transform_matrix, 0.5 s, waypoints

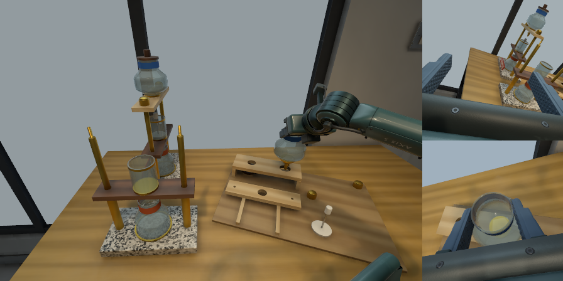R 482 -520 184, 69 -33 -64, -43 -90 0, 54. L 399 275 269, 84 -54 -7, -52 -84 16, 110. Base. Head -28 29. Camera 110 -43 463, 78 -41 -48, -47 -88 0
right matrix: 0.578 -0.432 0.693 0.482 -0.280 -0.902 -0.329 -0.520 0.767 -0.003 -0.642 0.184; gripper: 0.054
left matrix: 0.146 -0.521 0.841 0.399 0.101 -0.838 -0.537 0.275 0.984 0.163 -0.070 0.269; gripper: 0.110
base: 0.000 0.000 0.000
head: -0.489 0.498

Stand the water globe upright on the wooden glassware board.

right matrix: 0.578 -0.432 0.692 0.482 -0.279 -0.902 -0.330 -0.520 0.767 -0.003 -0.642 0.149; gripper: 0.044
left matrix: 0.146 -0.521 0.841 0.399 0.101 -0.838 -0.537 0.275 0.984 0.163 -0.069 0.269
head: -0.486 0.498
